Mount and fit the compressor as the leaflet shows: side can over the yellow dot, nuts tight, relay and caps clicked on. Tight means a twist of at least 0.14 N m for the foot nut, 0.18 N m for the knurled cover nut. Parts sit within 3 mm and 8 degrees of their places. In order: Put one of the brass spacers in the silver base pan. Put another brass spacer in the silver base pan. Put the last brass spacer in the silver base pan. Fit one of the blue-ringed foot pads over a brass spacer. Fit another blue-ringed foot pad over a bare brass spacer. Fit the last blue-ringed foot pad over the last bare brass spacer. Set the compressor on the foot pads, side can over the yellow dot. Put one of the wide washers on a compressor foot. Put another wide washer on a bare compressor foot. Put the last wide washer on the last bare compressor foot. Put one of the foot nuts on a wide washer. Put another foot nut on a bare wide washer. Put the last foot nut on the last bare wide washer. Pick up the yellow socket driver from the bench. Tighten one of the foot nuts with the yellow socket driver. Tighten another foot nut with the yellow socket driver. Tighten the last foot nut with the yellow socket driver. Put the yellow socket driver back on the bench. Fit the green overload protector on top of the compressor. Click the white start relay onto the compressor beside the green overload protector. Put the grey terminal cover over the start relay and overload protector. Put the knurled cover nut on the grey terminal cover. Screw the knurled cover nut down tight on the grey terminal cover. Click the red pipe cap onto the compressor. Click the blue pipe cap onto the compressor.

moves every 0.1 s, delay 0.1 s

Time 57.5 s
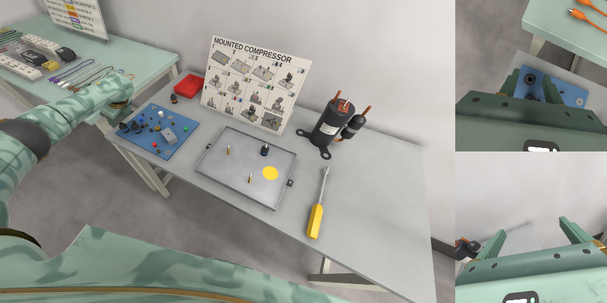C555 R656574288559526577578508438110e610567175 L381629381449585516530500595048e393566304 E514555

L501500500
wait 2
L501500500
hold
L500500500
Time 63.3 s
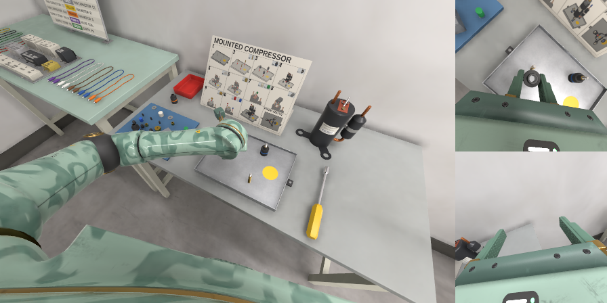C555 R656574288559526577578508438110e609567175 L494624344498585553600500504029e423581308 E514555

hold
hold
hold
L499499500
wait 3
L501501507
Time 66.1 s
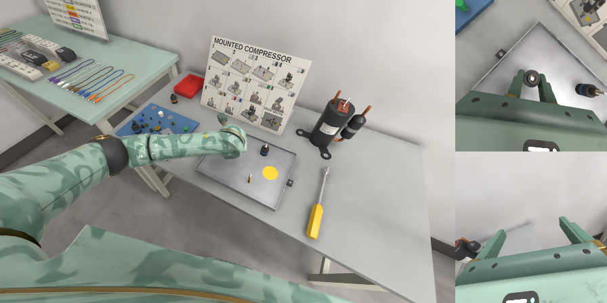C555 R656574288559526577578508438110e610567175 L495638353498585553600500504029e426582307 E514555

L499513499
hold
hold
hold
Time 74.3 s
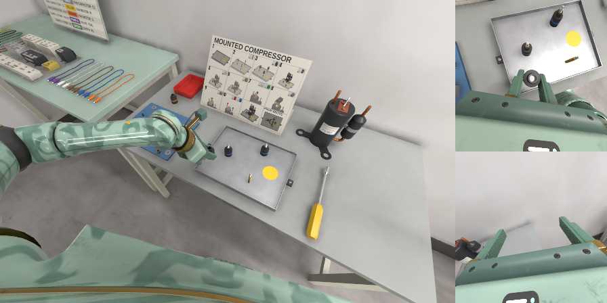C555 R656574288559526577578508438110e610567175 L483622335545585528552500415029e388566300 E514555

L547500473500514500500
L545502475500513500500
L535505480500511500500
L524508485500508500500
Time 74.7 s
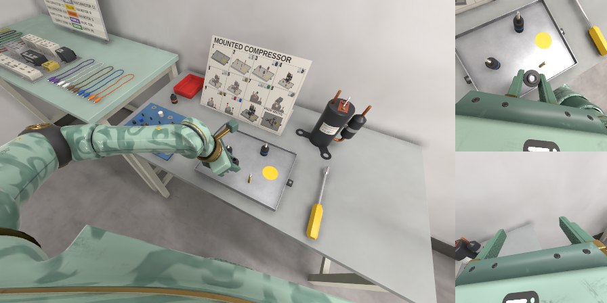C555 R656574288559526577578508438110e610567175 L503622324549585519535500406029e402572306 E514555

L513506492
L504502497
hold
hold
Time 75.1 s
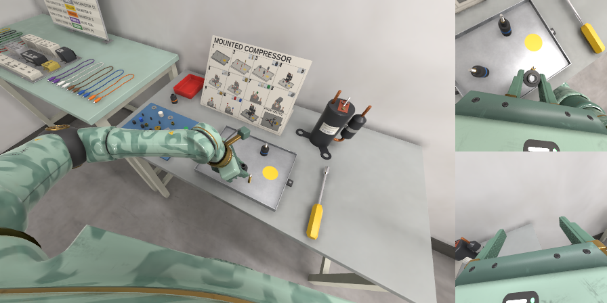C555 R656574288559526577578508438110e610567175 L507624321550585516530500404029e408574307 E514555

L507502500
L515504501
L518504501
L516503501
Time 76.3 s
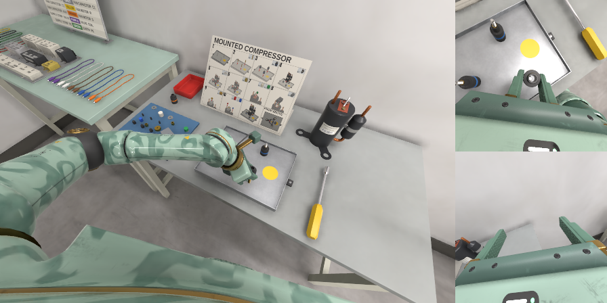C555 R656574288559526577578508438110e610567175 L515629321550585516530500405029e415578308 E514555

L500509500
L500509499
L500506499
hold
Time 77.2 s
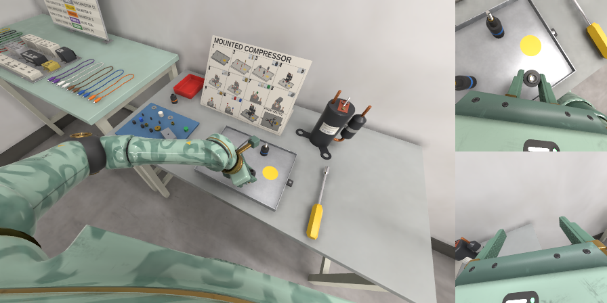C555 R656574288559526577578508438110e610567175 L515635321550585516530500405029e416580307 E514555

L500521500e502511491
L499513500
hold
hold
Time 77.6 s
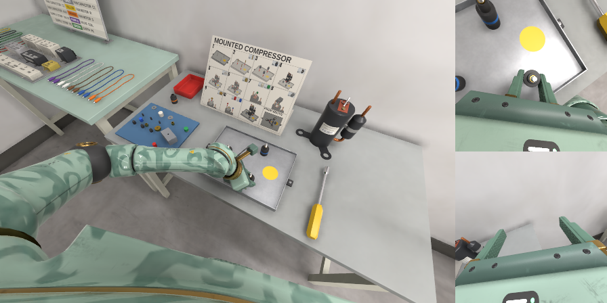C555 R656574288559526577578508438110e610567175 L515643321551585516530500405029e417584304 E514555

hold
L500503500500500500519
hold
R500499500
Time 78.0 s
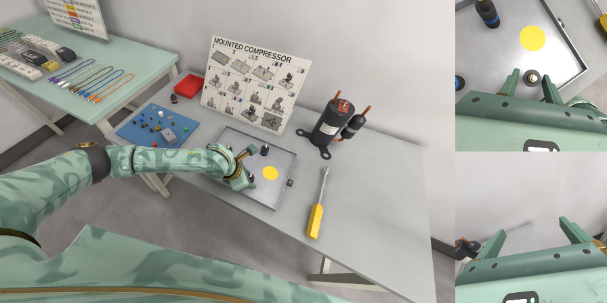C555 R656574288559526577578508438110e610567175 L515644321551585516530500405048e417584303 E514555

hold
L499493500
L499483500
L499475500
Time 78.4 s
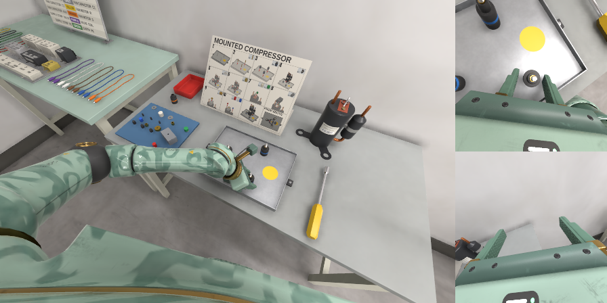C555 R656574288559526577578508438110e610567175 L515642322551585516530500405048e416584304 E514555

L500471499
L500471499
L500471500
L500472500
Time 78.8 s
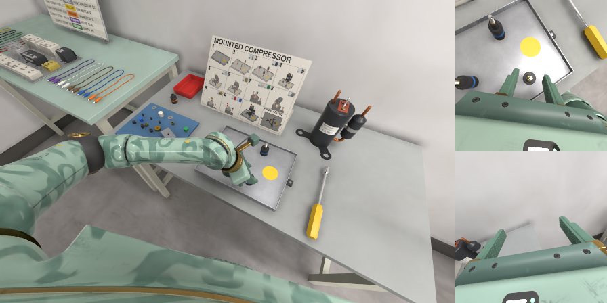C555 R656574288559526577578508438110e610567175 L515630321551585516530500405048e415580307 E514555

L500473500
L500479500
hold
L500497499
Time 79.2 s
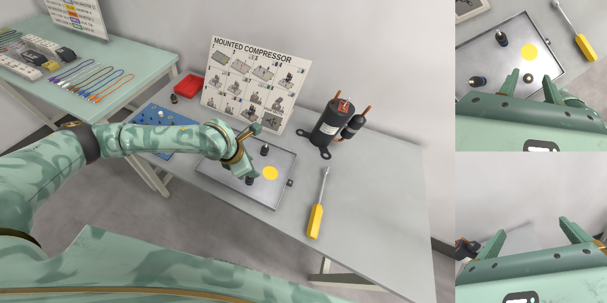C555 R656574288559526577578508438110e610567175 L515620322551585516530500405048e415574310 E514555

hold
hold
L500500500 B501499498
B505495494
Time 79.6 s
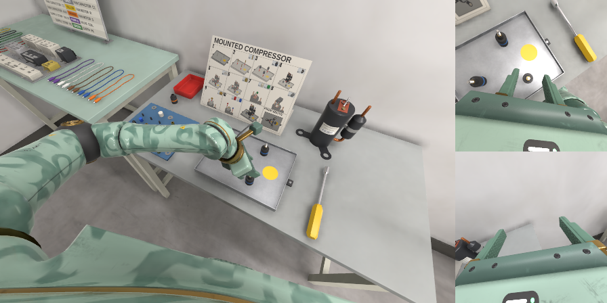C555 R656574288559526577578508438110e610567175 L515620321551585516530500405048e415574310 E514555

L500500500500500501500 B511490487
B517485481
B522481475
B525478470
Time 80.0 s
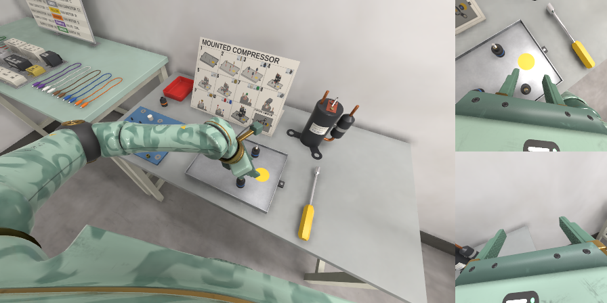C555 R656574288559526577578508438110e609567175 L515620321550585516530500405048e413574309 E514555

B528475466
B529473465
L501500500 B530473465
B528475467
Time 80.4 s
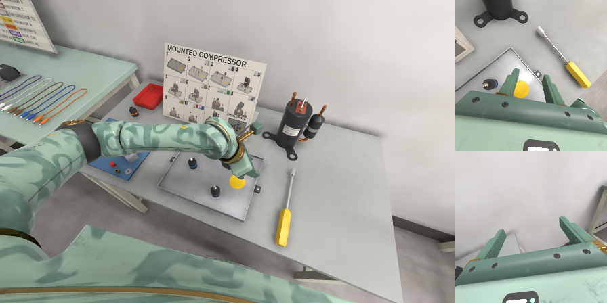C555 R656574288559526577578508438110e608567175 L515620321550585516530500405048e412574308 E514555

B526477469
B522480473
B518484479
B512489486
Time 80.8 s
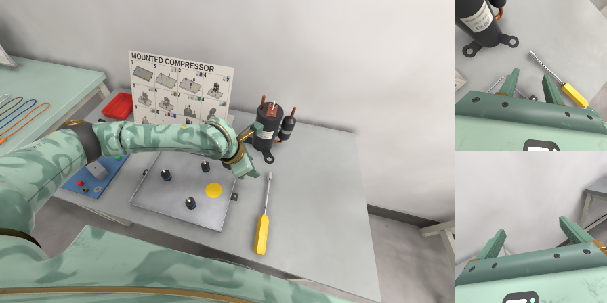C555 R656574288559526577578508438110e609567175 L515620321550585516530500405048e413574309 E514555

B506494493
hold
hold
hold
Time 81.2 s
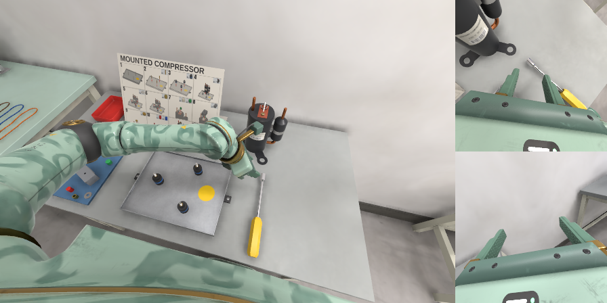C555 R656574288559526577578508438110e610567175 L515620322550585516530500405048e415574311 E514555

hold
L500499500
R500498499
Re501502500 Le500503503
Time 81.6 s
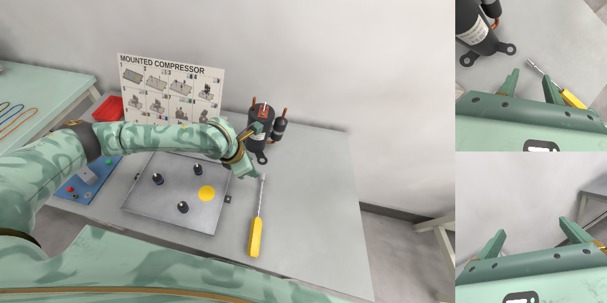C555 R656574288559526577578508438110e610567175 L515620322550585516530500405048e415574311 E514555

Re502505500 L500499500e500507506
Re503506500 Le500509508
Re503506501 Le501509509
R499498500e503508501 Le501510510
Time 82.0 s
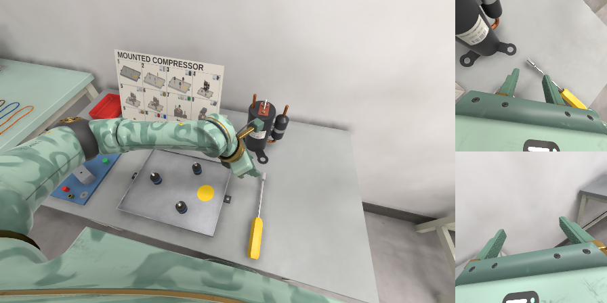C555 R656569286559526577578508438110e610564173 L515615320550585516530500405048e415572311 E514555

Re503510502 L500499499e501511511
R500499501e503511502 Le502512512
Re503511502 Le502512512
Re502511502 L499500499e503511512
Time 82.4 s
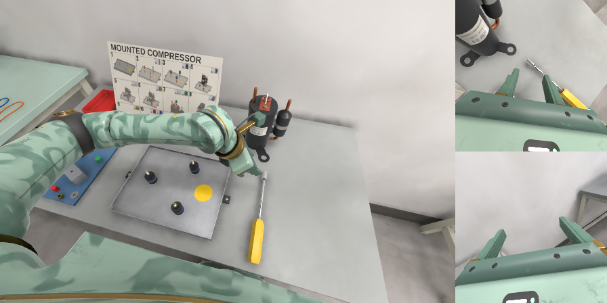C555 R655561283559526577578508438110e610559171 L514607317550585516530500405048e414568312 E514555

Re502511502 Le503510512
Re502511502 Le503509512
Re501509503 L500500500e503507510
R500500500e501507502 Le503506508
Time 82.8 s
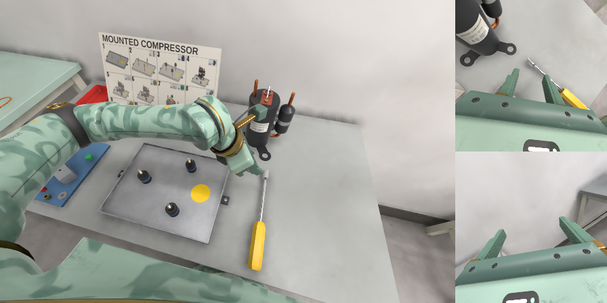C555 R654552279559526577578508438110e610555168 L513598313550585516530500405048e414564313 E514555

Re501505503
L500501499
hold
hold
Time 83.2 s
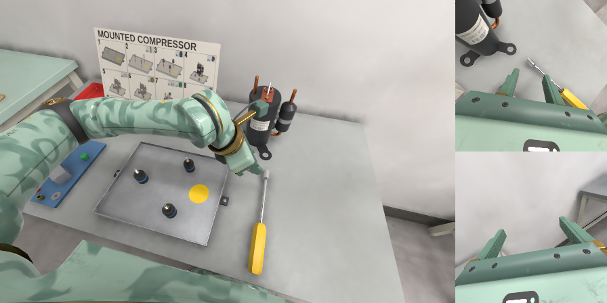C555 R653549278559526577578508438110e610555167 L513595311550585516530500405048e415563314 E514555

hold
hold
E505498
R500500500 E526492
E558483
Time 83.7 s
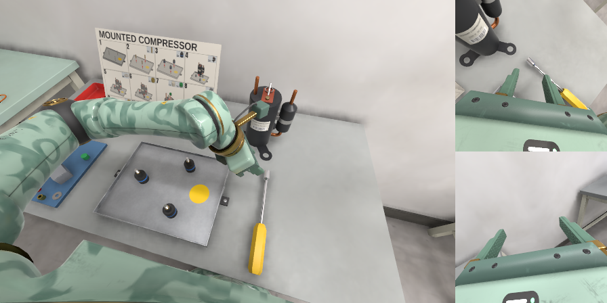C555 R654550277559526576578508437110e610555167 L513596311550585516530500404048e415563314 E514555

E591473
E614466
E619465
E605469
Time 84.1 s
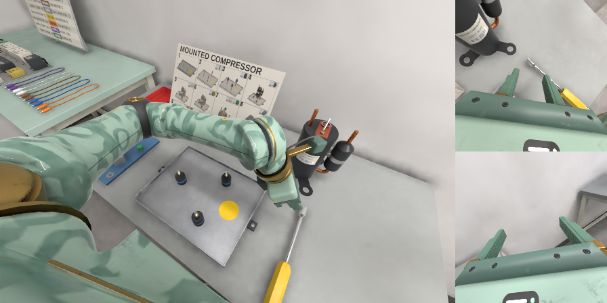C549 R659552214583526549549508413110e578557127 L540598297553585496492500400048e451565336 E535549

E574478
hold
hold
hold
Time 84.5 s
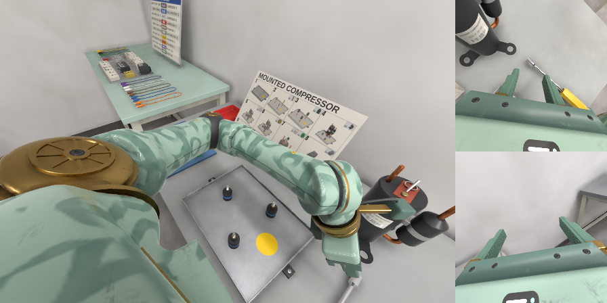C543 R646553163594526522520508402110e542559105 L558600279549585480462500407048e485567343 E553543

hold
hold
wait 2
Re500509502
Re502519506
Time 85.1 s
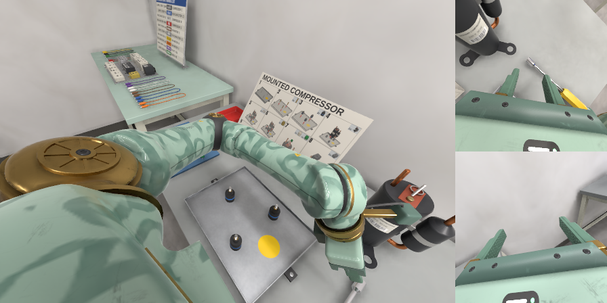C543 R645553162594526520519508402110e540559105 L559600278549585480461500408048e486567343 E554543

Re503526509
Re505528512
Re506528514
Re506529516
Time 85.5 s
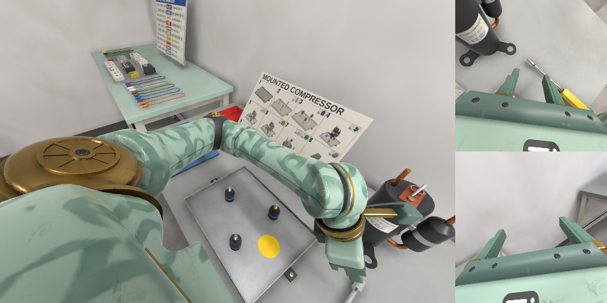C543 R645553161594526520519508402110e541568108 L559599278549585480461500408048e486566343 E554543

Re507529518
Re508526518
R500500501
hold
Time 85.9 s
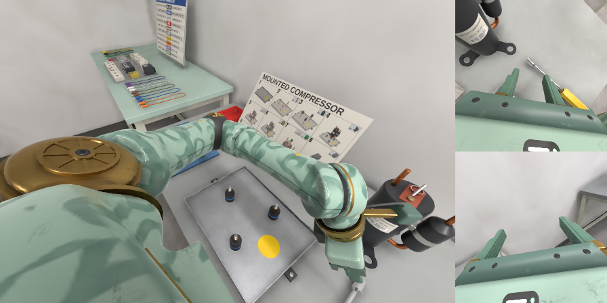C543 R645553161595526520519508402110e544580115 L559599278549585480461500408048e486566343 E554543

R499499500
hold
hold
R503486499501502502500 L502494501498494502500
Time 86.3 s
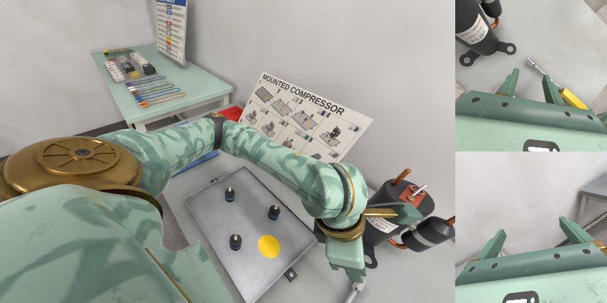C543 R645553161594526520519508402110e544580116 L559599278549585480461500408048e486566343 E554543

R506475498502504505500 L503488502495487503500
R506477499503507509500 L504488503493484504500
R504487501505510512500 L505492503493483504500
R502496502506512514500 L505493503493482503500
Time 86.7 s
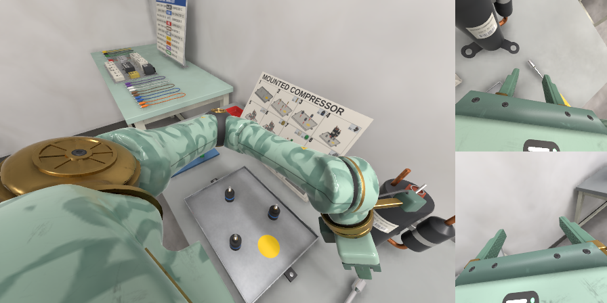C543 R647546161593532516513512402110e552572114 L560596279548586482475493403048e488564344 E554543

R502503503507512514500 L505494502493482502540
R501508504507512513500 L505496502492482502540
R500511505508512513500 L505496502492482502540
R499513505509511513500 L505496502492483501500
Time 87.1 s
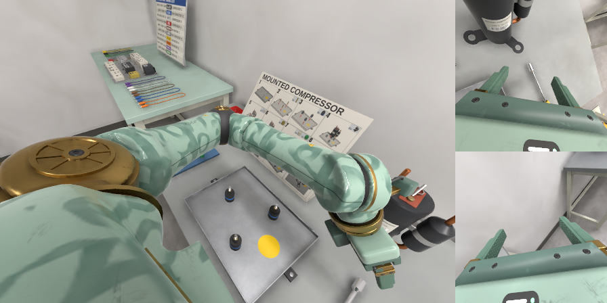C543 R648548163586551504491524403110e562560112 L562593280549586485505480402102e491562343 E554543

R499514505511510513460 L505496502492483500500
R498515506512510512460 L506497503492482499500
R498516507512510511460 L506497503492482499500
R498518508512510511482 L506497503492483499500
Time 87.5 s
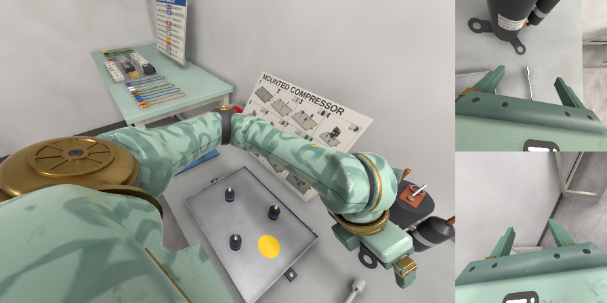C543 R647554165576566502472536411070e567552113 L565592281553584488530469410103e492561343 E554543

R498519508513509510500 L506496503492483498500e501505497
R498520509514509509500 L506496502492482498500e502505496
R498521509515509508500 L506495502493482498500e504503496
R498522510516508507500 L506495503494482498500
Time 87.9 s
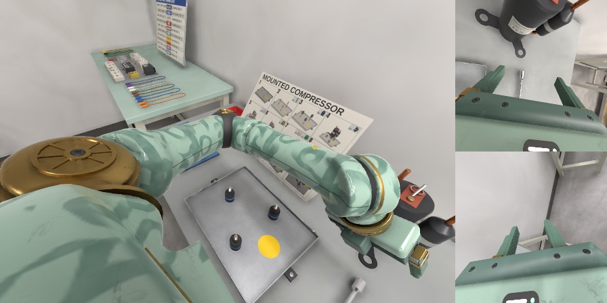C543 R647563169566575506454547424052e569550114 L568591282557582493550458424103e493563342 E554543

R499523510517508506500 L506495504494482498500
R499523511518508505500 L506494504494482498500
R498524511517507504500 L506494504494482498500
R499524512517507502500 L506493505495481498500
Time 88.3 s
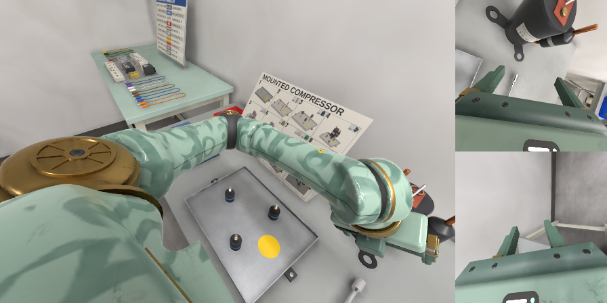C543 R647572174561577518442559444052e568553114 L570589284560580501567451444103e496563340 E554543

R499525512518507501500 L506492505495481498500
R500526513518508501500 L507492505495481499500
R500527514517509500500 L507492505495481500500
R501528514517510499500 L506491505495482500500
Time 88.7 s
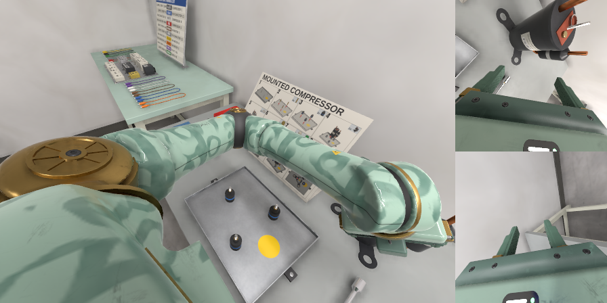C543 R647583179561573531435569467052e564559113 L573586286560579512578446469103e500560338 E554543

R502528514516510499500 L506490506496482500500
R503528515515512500500e495524508 L506489506495481501500
R503526514513514501500e499524511 L507489505495481501500
R504524513511515504500e503520512 L506488505494481502500
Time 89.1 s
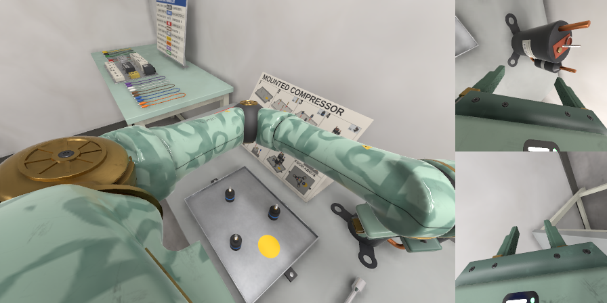C543 R648595185567565536432573494052e560568115 L576582289554581521584445495103e506554336 E554543

R504519511510515506500 L506487505494482502500
R503515510508515508500 L506487505493482502500
R503513508507514510500 L506488505493482502500
R503509507506514511500 L506487505492483503500
